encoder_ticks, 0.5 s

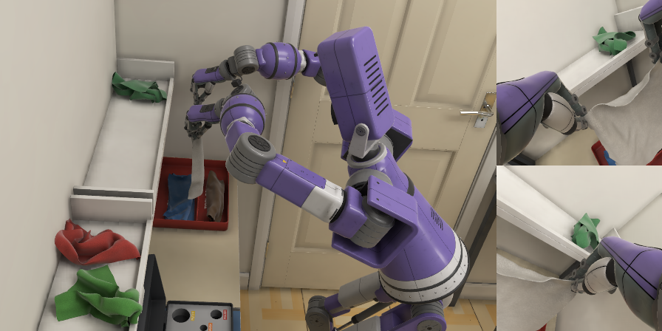R joints 142 65 -100 98 68 -60 38, 622 -334 342, 20 -9 -98, 98 1 20, 0, tips 16 43 125, 25 51 126, 5 45 125, -10 43 55. L joints 141 2 -98 86 61 -74 93, 581 -147 341, 20 -14 -97, -98 0 -21, 0, tips 15 -39 125, 25 -47 125, 3 -45 125, -10 -43 56. Torso joints 375. Base. Camera 242 1267 1305, 10 -80 -59, -98 -19 9
3661,2785,906,3159,2824,1366,2478,0,16,43,125,25,51,126,5,45,125,-10,43,55,3648,2073,938,3029,2746,1203,3110,0,15,-39,125,25,-47,125,3,-45,125,-10,-43,56,375,0,0,2048

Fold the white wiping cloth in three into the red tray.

3634,2754,909,3115,2791,1416,2495,0,17,63,117,21,40,122,5,38,120,-10,42,56,3640,2077,908,3000,2711,1245,3103,0,17,-59,117,21,-40,121,5,-39,121,-10,-42,56,375,0,0,2048
